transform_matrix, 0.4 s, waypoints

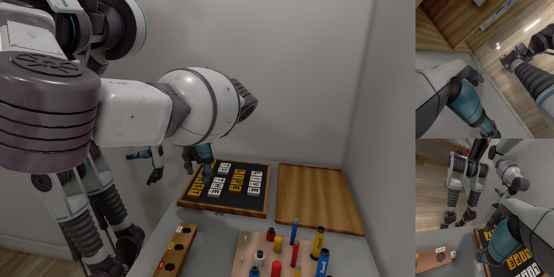R 413 -119 975, 0 -6 -100, -77 64 -4, 31, tips 21 22 153, 22 93 155, 8 55 93. L 62 233 768, -77 10 -63, -63 -2 78, 119, tips 21 14 152, 30 -130 154, 6 -130 154. Base. Camera 603 -848 1374, -20 91 -36, 98 22 1
right matrix: -0.639 -0.769 -0.001 0.413 -0.768 0.637 -0.065 -0.119 0.051 -0.040 -0.998 0.975; gripper: 0.031; thumb: 0.021 0.022 0.153; index: 0.022 0.093 0.155; middle: 0.008 0.055 0.093
left matrix: -0.067 -0.630 -0.773 0.062 -0.995 -0.017 0.100 0.233 -0.076 0.776 -0.626 0.768; gripper: 0.119; thumb: 0.021 0.014 0.152; index: 0.030 -0.130 0.154; middle: 0.006 -0.130 0.154
base: 0.000 0.000 0.000

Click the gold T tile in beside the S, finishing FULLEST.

right matrix: -0.885 -0.465 -0.002 0.433 -0.465 0.885 -0.005 -0.174 0.004 -0.003 -1.000 1.003; thumb: 0.021 0.022 0.154; middle: 0.008 0.055 0.092
left matrix: -0.068 -0.630 -0.774 0.061 -0.995 -0.017 0.101 0.233 -0.077 0.777 -0.625 0.768; thumb: 0.021 0.013 0.152
